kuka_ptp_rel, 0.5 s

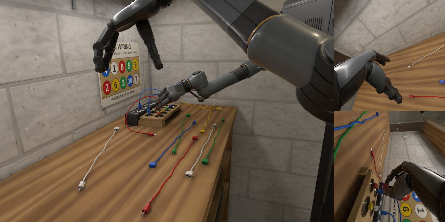R joints -25 62 -6 104 -33 6 32, 522 -413 958, 72 -31 -62, 53 82 21, 4, tips 15 32 123, 25 60 125, 6 45 63, -14 43 56. L joints 48 46 -28 119 43 -102 53, 587 151 1189, 0 0 -100, -100 0 0, 96, tips 17 13 122, 29 -106 123, 6 -107 125, -18 -107 121. Torso joints 742. Base. Camera 530 670 1226, -3 -96 -27, -100 4 -2

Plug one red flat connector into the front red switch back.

R: PTP_REL {A1 -0.18, A2 -6.15, A3 0.75, A4 -0.87, A5 -1.21, A6 0.11, A7 -2.69}
R: GRIP(0.0)
